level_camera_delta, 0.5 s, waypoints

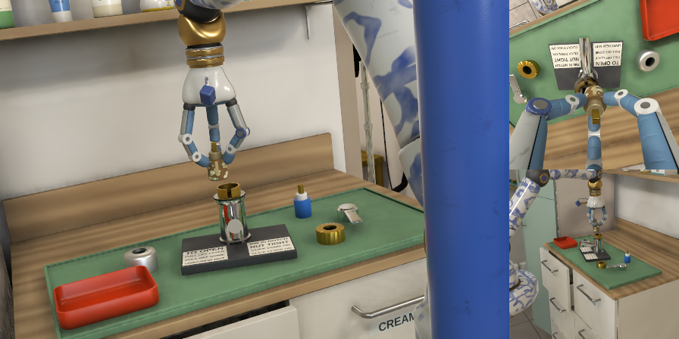R -90 221 972, -3 100 2, -89 -4 45, 25, tips 0 -20 144, 19 11 145, -17 10 144. Base. Camera 1278, -3 25 97, 99 12 0

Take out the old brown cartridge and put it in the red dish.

R372540382508557530486t500527483i464479470m534482474 B500500500
